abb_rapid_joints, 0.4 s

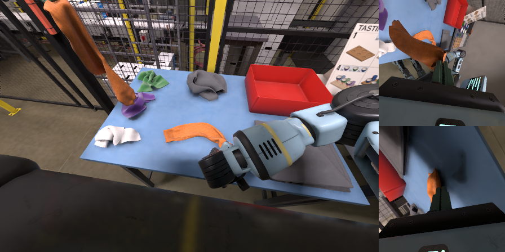R joints 115 13 -119 126 -131 102 59, 405 -107 27, 56 -32 -77, -67 38 -64, 2. L joints 119 52 -44 58 126 -114 33, 527 374 439, 0 -83 -56, 0 -56 83, 3. Torso joints 406. Base. Head 8 54. Camera 185 11 501, 57 9 -81, 15 -99 0
T_ROB_R: MoveAbsJ [114.6,13.3,-118.8,126.1,-130.8,102.3,58.5], vmax, fine, tool0;
T_ROB_R: g_MoveTo 1.7;
T_ROB_L: MoveAbsJ [119.4,51.9,-44.3,57.6,125.6,-114.0,32.8], vmax, fine, tool0;
T_ROB_L: g_MoveTo 2.7;
Set_torso [406.2];
Set_base [0.0,0.0,0.0];
Set_head [8.5,54.5];

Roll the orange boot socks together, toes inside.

T_ROB_R: MoveAbsJ [114.3,15.1,-116.5,127.3,-127.5,102.6,60.0], vmax, fine, tool0;
T_ROB_R: g_MoveTo 0.0;
T_ROB_L: g_MoveTo 0.1;
Set_base [0.2,0.0,0.0];
Set_head [8.3,54.5];
